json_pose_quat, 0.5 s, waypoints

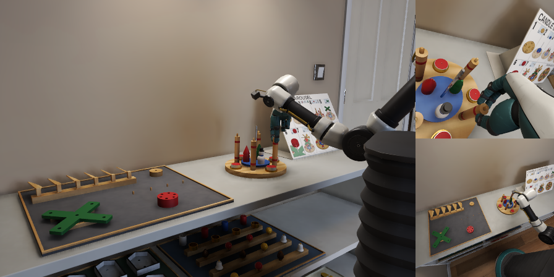R 530 -305 948, -1 4 -100, 49 -87 -4, 13, tips 14 33 125, 23 61 125, 6 61 125, -10 42 57, -22 42 51. Base. Camera 32 871 1205, 56 -81 -20, -82 -57 0
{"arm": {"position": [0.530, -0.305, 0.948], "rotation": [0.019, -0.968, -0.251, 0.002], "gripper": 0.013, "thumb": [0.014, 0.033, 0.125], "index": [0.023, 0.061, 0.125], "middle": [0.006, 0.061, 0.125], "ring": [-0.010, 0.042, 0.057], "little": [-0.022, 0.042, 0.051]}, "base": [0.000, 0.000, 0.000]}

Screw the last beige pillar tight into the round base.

{"arm": {"rotation": [0.019, -0.940, -0.341, 0.004], "gripper": 0.019, "thumb": [0.014, 0.029, 0.125], "index": [0.024, 0.065, 0.125], "middle": [0.006, 0.064, 0.125], "little": [-0.021, 0.041, 0.052]}}
